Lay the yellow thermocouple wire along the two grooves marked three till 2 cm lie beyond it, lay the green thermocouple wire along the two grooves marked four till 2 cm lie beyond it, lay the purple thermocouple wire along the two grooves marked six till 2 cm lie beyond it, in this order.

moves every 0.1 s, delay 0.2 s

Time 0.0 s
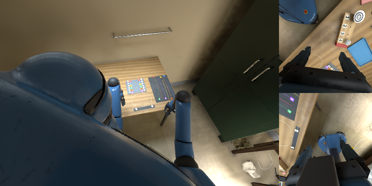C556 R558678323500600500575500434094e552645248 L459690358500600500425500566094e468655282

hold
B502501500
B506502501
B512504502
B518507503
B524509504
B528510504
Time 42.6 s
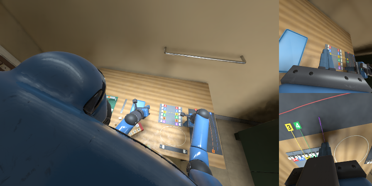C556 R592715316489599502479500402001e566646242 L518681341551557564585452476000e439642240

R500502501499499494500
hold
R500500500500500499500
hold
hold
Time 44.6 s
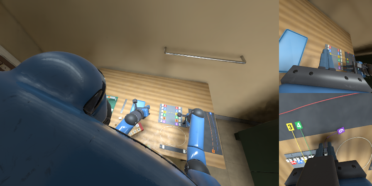C556 R592717316499600500480500402016e564646242 L518681341551557564584452476000e439642240

R500489500500500500524
R501478498
R504473487504501496500
R508472475509503491500
R512474463515504486500
R517475455519505483500
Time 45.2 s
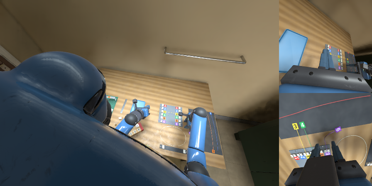C556 R593709314502600503480503402040e562648238 L518681341551557564585452476000e439642240

R518474450522506481500
R519472449524506479500
R517472447524507480500
R513472446524508483500
R508475452523509489500
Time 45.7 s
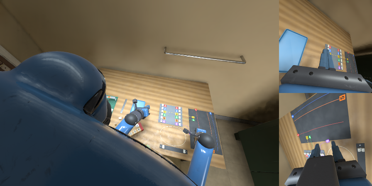C556 R602694291533587536478544413040e545654199 L518681341551557564584452476000e439642241

R504480460521511495500
R502486471517510498500
R502491481512508499500
R501496490506505500500
hold
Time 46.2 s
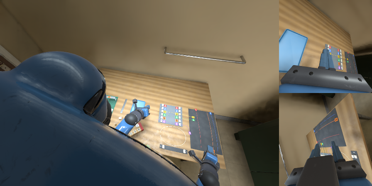C556 R605682267555561557476577441040e520644174 L518681341551557565584452476000e439642241

R501500499
hold
hold
hold
hold
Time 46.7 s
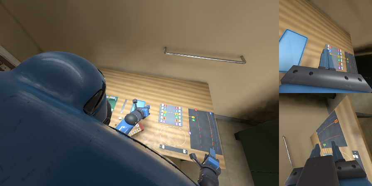C556 R606681264557558558473580447040e517642173 L518681341551557564585452476000e439642241

hold
hold
hold
hold
hold
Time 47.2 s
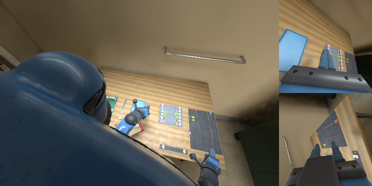C556 R606681264557558558473580447040e517642172 L518681341551557565584452476000e439642240

hold
hold
hold
hold
hold
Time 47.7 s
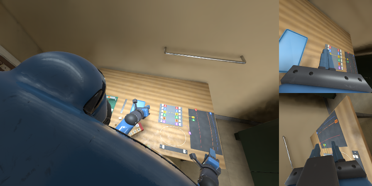C556 R606681264557558558473580447040e517642172 L518681341551557565584452476000e439642241

done
